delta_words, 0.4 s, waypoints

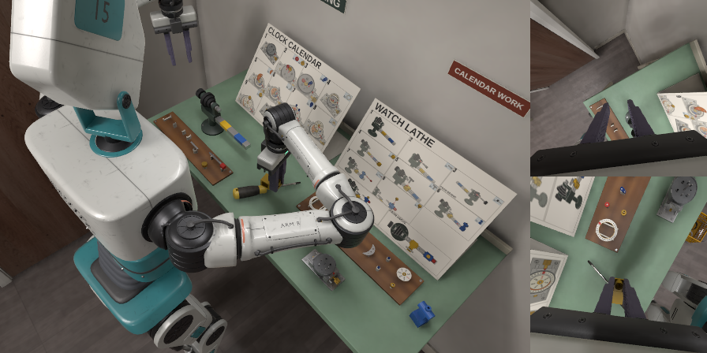R 44 923 686, 0 100 -1, -57 0 -82, 19. L -265 806 1106, 0 100 0, 95 0 32, 42. Base. Camera 1003, 1 79 61, 100 -1 0

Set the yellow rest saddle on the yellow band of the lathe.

R left 34 up 5 away 42 cw 45 close 19 L right 0 B499500500
